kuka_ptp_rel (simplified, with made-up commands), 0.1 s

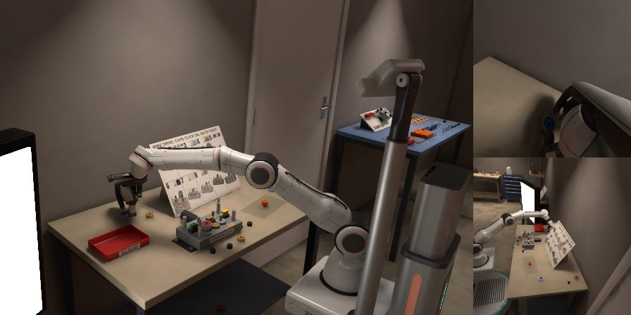R joints -24 54 44 -48 67 37, 853 269 17, 0 0 -100, 94 -34 0, 28, tips 23 32 154, 23 100 156, 9 62 105, -14 57 94, -30 55 85. Torso joints 355. Base. Camera -326 1218 794, 55 -77 -34, -80 -60 6

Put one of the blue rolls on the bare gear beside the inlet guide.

PTP_REL {A1 -0.03, A2 0.24, A3 0.37, A4 -0.03, A5 -0.62, A6 0.60}
GRIP(27.9)
